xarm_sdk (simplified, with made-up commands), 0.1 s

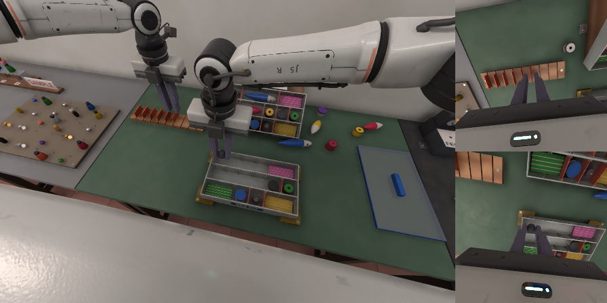R 402 91 58, 0 0 -100, 0 -100 0, 24. L 537 289 63, 0 -1 -100, 0 -100 1, 17. Base. Camera 139 15 484, 53 12 -84, 22 -98 0
right.set_servo_cartesian([402.0, 91.1, 58.5, -179.9, 0.1, -0.2])
right.set_gripper_position(160)
left.set_servo_cartesian([537.2, 289.2, 62.7, 179.7, 0.2, -0.2])
left.set_gripper_position(116)
base.move(0.0, 0.0, 0.0)

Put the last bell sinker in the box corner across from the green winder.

right.set_servo_cartesian([402.0, 91.1, 58.5, -179.8, 0.1, -0.3])
right.set_gripper_position(141)
left.set_servo_cartesian([537.2, 289.2, 60.7, 179.8, 0.0, -0.1])
